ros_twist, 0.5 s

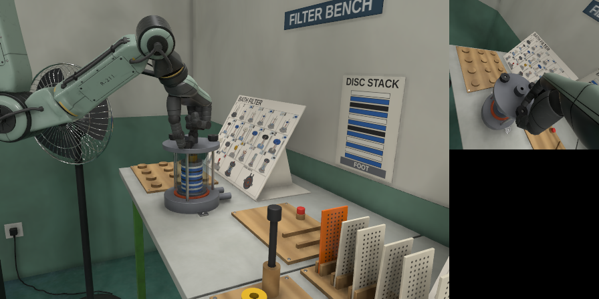R 457 151 183, -1 0 -100, 40 91 0, 10, tips 18 36 148, 20 77 150, 8 53 86, -14 48 77. Base. Camera 657 -651 353, -13 97 -23, 99 13 1

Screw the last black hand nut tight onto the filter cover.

twist: {linear: {x: -0.001, y: 0.001, z: 0.000}, angular: {x: 0.00, y: -0.01, z: -0.64}}
gripper: {position: 0.000}
thumb: {thumb_x: 0.002, thumb_y: 0.005, thumb_z: -0.002}
index: {index_x: 0.002, index_y: -0.005, index_z: -0.003}
middle: {middle_x: 0.000, middle_y: 0.001, middle_z: -0.014}
ring: {ring_x: 0.000, ring_y: 0.002, ring_z: -0.010}
cmd_vel: {linear: {x: 0.000, y: 0.000}, angular: {z: 0.000}}
